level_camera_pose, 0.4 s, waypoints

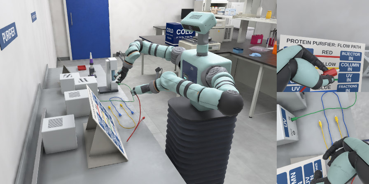R -141 470 1274, -66 53 -53, 16 79 59, 16, tips 14 19 91, 14 59 91, 5 36 62. L -14 433 1014, -36 57 74, 89 -4 46, 3, tips 14 -29 105, 13 -50 105, 6 -38 54. Base. Camera 1582, 0 39 92, 100 -1 0
R465617568434553447516579559016t500500500i500500500m500500500 L496608503464557574589496546003t500500500i500500500m500500500 B500500500

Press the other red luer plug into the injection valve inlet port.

R465617569434553447516579559016 L496608503464557574589496546000t500494498i501507498 B493587474
